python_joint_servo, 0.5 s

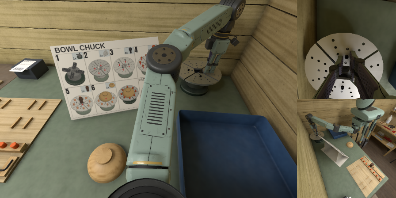R joints 4 107 87 48 78 104 37, 799 -316 974, 0 0 -100, -100 1 0, 16. Torso joints 599. Base. Head -2 45. Camera 237 -3 1332, 71 -2 -71, -3 -100 0
arm.servo_j([0.061, 1.875, 1.518, 0.846, 1.370, 1.813, 0.639])
arm.gripper.move(0.016)
torso.move(0.599)
base.move(0.000, 0.000, 0.000)
head.move(-0.035, 0.785)

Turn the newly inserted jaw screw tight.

arm.servo_j([0.050, 1.903, 1.568, 0.882, 1.310, 1.781, -0.577])
head.move(-0.037, 0.786)
